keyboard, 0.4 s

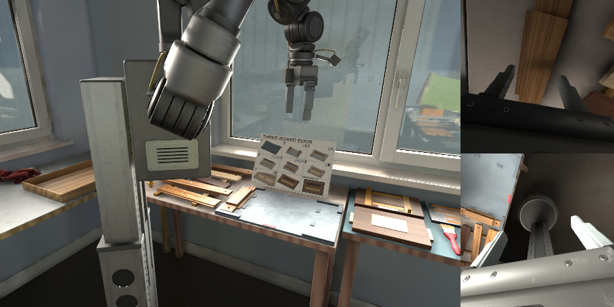R 183 116 746, 0 100 0, 16 0 -99, 110. L -378 536 1545, -1 100 0, 94 0 -35, 74. Base. Camera 593, 0 30 95, 100 0 0

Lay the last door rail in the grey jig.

L> f21
